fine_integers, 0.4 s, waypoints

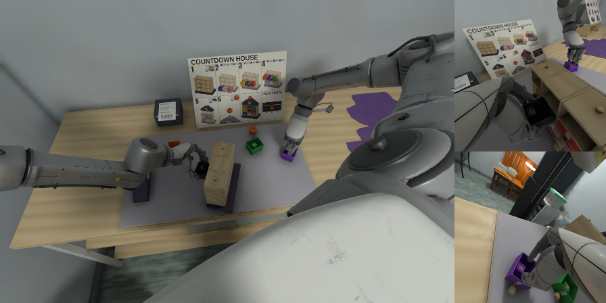R 388 -534 60, 2 1 -100, -51 86 0, 14, tips 15 29 134, 16 72 136, 7 47 73, -11 45 65. L 481 -169 108, -38 -24 -89, -64 77 7, 45, tips 13 -20 134, 26 -80 135, 7 -81 135, -12 -46 60. Base. Head -33 55. Camera 116 -43 757, 47 -31 -82, -55 -84 0
38837,-53443,6030,-8283,30070,90,1442,1501,2896,13416,1632,7185,13552,711,4731,7308,-1082,4496,6505,48112,-16939,10777,9343,-25116,1289,4476,1349,-1963,13406,2586,-8028,13541,700,-8089,13537,-1160,-4639,5990,0,0,0,-5818,9617

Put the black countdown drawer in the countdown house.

38842,-53446,5999,-8284,30069,92,1490,1538,2836,13430,1613,7264,13566,694,4739,7241,-1081,4494,6515,46837,-17775,11411,10429,-25604,1026,3032,1449,-4361,12905,2473,-6924,13340,600,-6878,13228,-1162,-4642,5983,-3,4,-2,-5812,9617
